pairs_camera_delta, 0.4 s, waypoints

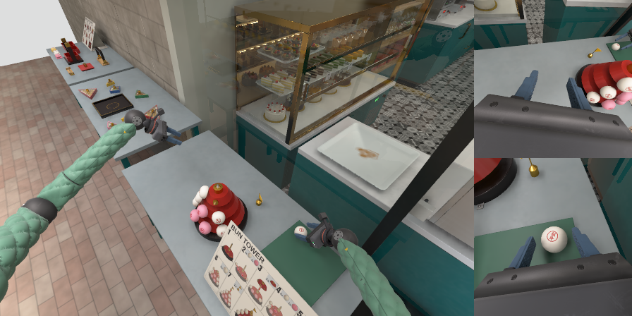R 295 320 1040, -46 9 88, 77 -45 45, 71. L -282 -94 1135, 76 34 56, 23 67 -71, 56. Base. Camera 998, -1 -72 -69

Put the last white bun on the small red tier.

R: position x=-5 y=+11 z=+19 rotation rx=-0.1 ry=+0.0 rz=+0.0 | L: position x=+0 y=+0 z=+0 | base forward=+0 left=+0 turn_left=+0.0
